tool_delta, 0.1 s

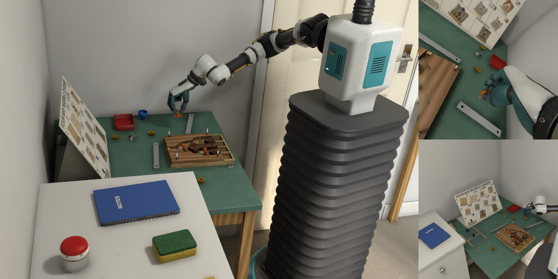R -74 877 1797, 1 100 1, -100 1 -8, 4, tips 15 38 125, 24 56 126, 6 58 125, -10 41 61, -21 40 55. Base. Camera 978, 3 49 87, 100 -6 0

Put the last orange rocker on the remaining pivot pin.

R527505499499501461496t500505499i500497499m500498499r500500500l501500499 B500500500
